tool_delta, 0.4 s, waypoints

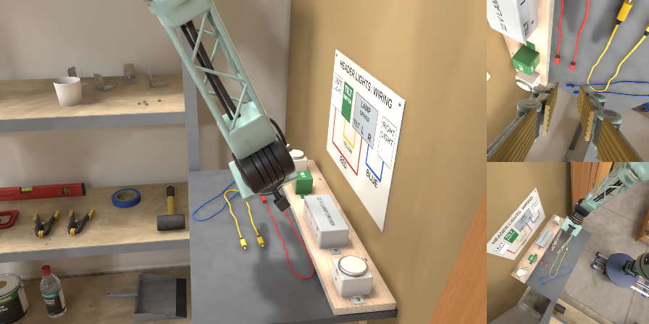R 48 552 959, 4 59 81, -92 33 -19, 32. Camera 689, 0 46 89, 100 0 0

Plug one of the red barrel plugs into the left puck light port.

R497489633479492532500
